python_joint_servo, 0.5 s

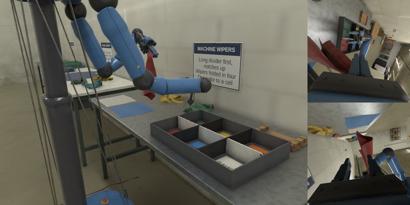R joints 13 17 69 78 -109 -98, 498 -100 225, -12 98 -17, -99 -12 0, 50. L joints 1 15 122 63 -112 -137, 468 37 400, 7 -83 -56, 4 -56 83, 6. Torso joints 816. Base. Camera -264 -1117 512, 50 82 -29, 85 -53 -5
right.servo_j([0.227, 0.298, 1.196, 1.368, -1.896, -1.711])
right.gripper.move(0.050)
left.servo_j([0.016, 0.259, 2.129, 1.102, -1.948, -2.400])
left.gripper.move(0.006)
torso.move(0.816)
base.move(0.000, 0.000, 0.000)

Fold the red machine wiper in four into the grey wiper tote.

right.servo_j([0.105, 0.373, 1.004, 1.385, -1.914, -1.817])
right.gripper.move(0.046)
left.servo_j([0.016, 0.259, 2.128, 1.101, -1.948, -2.401])
left.gripper.move(0.000)
